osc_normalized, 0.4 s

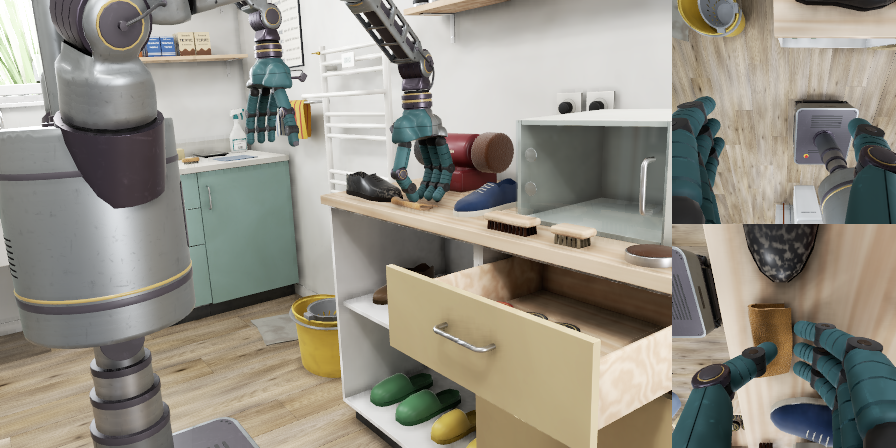R 855 -1 230, 0 -1 -100, 100 1 0, 25, tips 0 -25 232, 37 27 234, 0 28 235, -37 28 234. L 598 374 401, 0 0 -100, 0 -100 0, 202, tips 0 120 232, 37 -117 234, 0 -117 234, -37 -117 234. Camera -160 -1267 523, 49 84 -22, 86 -51 -7

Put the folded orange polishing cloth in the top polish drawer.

[0.001, 0.001, 0.073, 0.000, 0.000, 0.000, 0.63, 0.000, 0.000, 0.000, 0.000, 0.000, 0.000, 0.000, 0.000, 0.000, 0.000, 0.000, 0.000, 0.000, 0.000, 0.000, 0.000, 0.000, 0.000, -1.00, 0.000, 0.000, 0.000, 0.000, 0.000, 0.000, 0.000, 0.000, 0.000, 0.000, 0.000, 0.000]
